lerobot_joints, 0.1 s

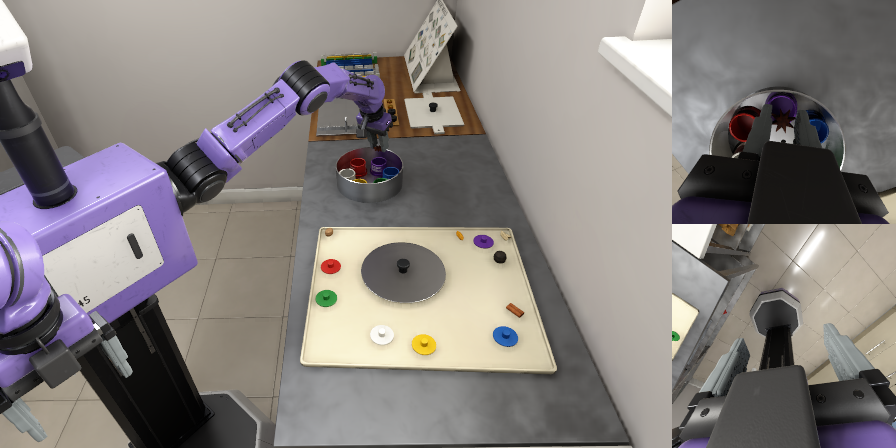R joints 148 39 64 106 97 115 -160, 401 -137 369, 0 0 -100, 0 -100 0, 94. L joints 151 61 -89 61 50 -53 1, 51 873 103, -3 29 -96, 99 10 0, 30. Torso joints 782. Base. Camera 840 -132 857, -54 54 -64, 74 67 -6
{"right_j1.pos": 148.2, "right_j2.pos": 39.2, "right_j3.pos": 64.4, "right_j4.pos": 106.3, "right_j5.pos": 97.0, "right_j6.pos": 114.6, "right_j7.pos": -159.8, "right_grip.pos": 100, "left_j1.pos": 151.1, "left_j2.pos": 60.9, "left_j3.pos": -89.0, "left_j4.pos": 61.1, "left_j5.pos": 50.4, "left_j6.pos": -52.9, "left_j7.pos": 1.5, "left_grip.pos": 32, "t1.pos": 782.4, "forward.pos": 0.0, "left.pos": 0.0, "turn_left.pos": 0.0}

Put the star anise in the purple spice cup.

{"right_j1.pos": 148.2, "right_j2.pos": 39.2, "right_j3.pos": 64.4, "right_j4.pos": 106.2, "right_j5.pos": 97.0, "right_j6.pos": 114.7, "right_j7.pos": -159.7, "right_grip.pos": 100, "left_j1.pos": 150.3, "left_j2.pos": 62.4, "left_j3.pos": -87.6, "left_j4.pos": 60.6, "left_j5.pos": 49.9, "left_j6.pos": -51.5, "left_j7.pos": 1.1, "left_grip.pos": 0, "t1.pos": 782.3, "forward.pos": 0.0, "left.pos": 0.0, "turn_left.pos": 0.0}
